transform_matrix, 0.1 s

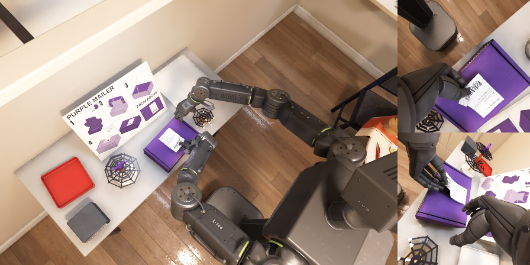R 604 -129 155, -7 -20 -98, 31 93 -21, 62, tips 12 2 104, 18 76 106, 3 76 105, -11 77 103, -23 77 91. L 536 -18 108, 83 3 -56, 56 -8 83, 0, tips 13 -34 105, 18 -44 106, 4 -41 105, -10 -38 102, -23 -40 91. Base. Camera 383 293 1194, 11 -35 -93, -76 -64 15
right matrix: -0.948 0.312 -0.067 0.604 0.320 0.927 -0.199 -0.129 0.000 -0.210 -0.978 0.155; gripper: 0.062; thumb: 0.012 0.002 0.104; index: 0.018 0.076 0.106; middle: 0.003 0.076 0.105; ring: -0.011 0.077 0.103; little: -0.023 0.077 0.091
left matrix: 0.016 0.556 0.831 0.536 0.996 -0.079 0.034 -0.018 0.085 0.827 -0.556 0.108; gripper: 0.000; thumb: 0.013 -0.034 0.105; index: 0.018 -0.044 0.106; middle: 0.004 -0.041 0.105; ring: -0.010 -0.038 0.102; little: -0.023 -0.040 0.091
base: 0.000 0.000 0.000

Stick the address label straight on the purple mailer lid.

right matrix: -0.948 0.312 -0.067 0.604 0.320 0.927 -0.198 -0.119 0.000 -0.210 -0.978 0.153; middle: 0.003 0.077 0.105; ring: -0.011 0.077 0.102; little: -0.023 0.079 0.091
left matrix: 0.003 0.559 0.829 0.536 0.995 -0.088 0.056 -0.017 0.104 0.825 -0.556 0.108; thumb: 0.011 -0.042 0.102; index: 0.018 -0.040 0.104; middle: 0.004 -0.036 0.103; ring: -0.010 -0.039 0.102
